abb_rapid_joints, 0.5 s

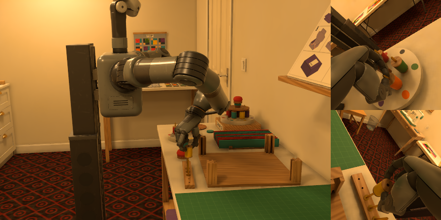R joints 80 75 -100 122 -76 95 29, 290 -225 119, -3 -1 -100, -87 -50 3, 13, tips 17 25 108, 26 65 109, 6 44 64, -13 42 57. L joints 73 74 -102 84 -60 92 24, 415 320 69, -5 -1 -100, 98 17 -5, 0, tips 17 -35 108, 24 -51 109, 6 -45 63, -14 -43 56. Torso joints 661. Base. Camera 72 -1464 560, 11 97 -22, 99 -11 -2
T_ROB_R: MoveAbsJ [80.1,75.1,-99.7,122.3,-76.1,95.1,29.5], vmax, fine, tool0;
T_ROB_R: g_MoveTo 13.0;
T_ROB_R: Set_thumb [17.4,25.2,107.8];
T_ROB_R: Set_index [25.6,65.2,109.2];
T_ROB_R: Set_middle [5.6,44.2,64.1];
T_ROB_R: Set_ring [-13.5,42.0,57.1];
T_ROB_L: MoveAbsJ [73.0,74.0,-102.0,83.6,-60.1,91.7,24.4], vmax, fine, tool0;
T_ROB_L: g_MoveTo 0.0;
T_ROB_L: Set_thumb [16.6,-34.8,107.7];
T_ROB_L: Set_index [24.3,-50.8,109.1];
T_ROB_L: Set_middle [5.6,-44.9,63.4];
T_ROB_L: Set_ring [-13.5,-42.7,56.4];
Set_torso [660.8];
Set_base [0.0,0.0,0.0];

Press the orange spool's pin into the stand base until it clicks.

T_ROB_R: MoveAbsJ [75.3,70.1,-101.8,117.7,-80.6,91.0,29.4], vmax, fine, tool0;
T_ROB_R: g_MoveTo 0.0;
T_ROB_R: Set_thumb [18.3,28.9,106.2];
T_ROB_R: Set_index [25.1,58.6,106.4];
T_ROB_R: Set_middle [5.6,44.2,64.0];
T_ROB_R: Set_ring [-13.2,41.2,57.5];
T_ROB_L: MoveAbsJ [73.0,74.1,-102.0,83.6,-60.2,91.7,24.4], vmax, fine, tool0;
T_ROB_L: g_MoveTo 0.2;
T_ROB_L: Set_thumb [18.6,-41.4,104.5];
T_ROB_L: Set_index [23.3,-45.0,105.5];
T_ROB_L: Set_middle [5.6,-44.9,63.3];
T_ROB_L: Set_ring [-13.4,-42.3,56.7];
